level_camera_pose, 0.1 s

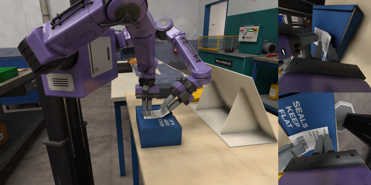R 22 324 704, -3 100 0, -100 -3 -9, 9. L 103 312 714, -73 68 -7, 67 74 7, 20. Base. Camera 413, -1 31 95, 100 4 0
R505581426497600500400497491009 L526578428427568493567574507020 B500500500

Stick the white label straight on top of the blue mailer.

R505582426497600500400497491009 L526576429449586495585551509020
